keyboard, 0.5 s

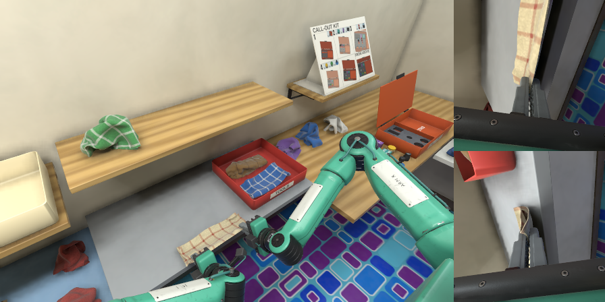R 52 736 522, -50 52 69, 30 86 -42, 3. L -102 738 410, -50 54 68, 32 84 -43, 3. Base. Camera 1605, 0 61 79, 100 1 0

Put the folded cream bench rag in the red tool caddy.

R> a7 r42 w15 k4 l3 x3 L> a8 r43 w15 k4 l3 x3
